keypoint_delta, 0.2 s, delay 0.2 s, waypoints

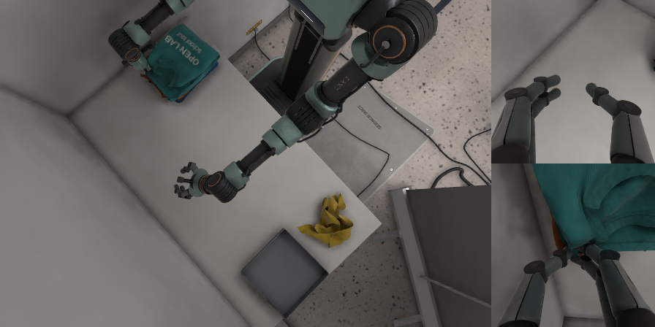R -377 1241 492, -5 99 9, 63 11 -77, 0, tips 0 -7 146, 12 5 148, -12 1 146. L -210 1168 68, -63 77 13, 21 0 98, 38, tips 0 28 146, 12 -27 146, -12 -27 147. Base. Camera 1322, 0 99 10, 100 0 0

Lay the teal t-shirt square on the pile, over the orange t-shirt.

R498501501497499506505501496t500490498i500511498m500515499 L501499500500501503498500495t500500500i500500500m500500500 B500501500
